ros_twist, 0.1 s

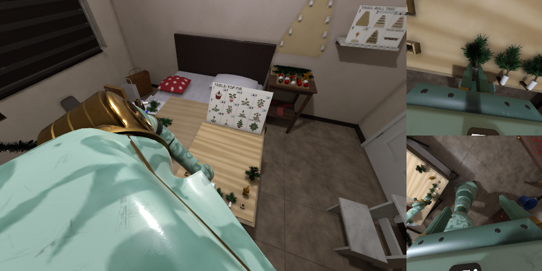R 338 -235 650, 0 0 -100, 0 -100 0, 110. L 218 302 39, 0 -2 -100, 60 -80 1, 10. Base. Head 56 49. Camera 60 65 819, 37 55 -75, 83 -56 0

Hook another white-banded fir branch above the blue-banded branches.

right_twist: {linear: {x: 0.000, y: 0.000, z: 0.000}, angular: {x: 0.00, y: 0.00, z: 0.00}}
right_gripper: {position: 0.110}
left_twist: {linear: {x: -0.006, y: 0.007, z: 0.078}, angular: {x: 0.00, y: 0.00, z: 0.00}}
left_gripper: {position: 0.000}
cmd_vel: {linear: {x: 0.000, y: 0.000}, angular: {z: 0.00}}
head: {pan: 0.00, tilt: 0.00}
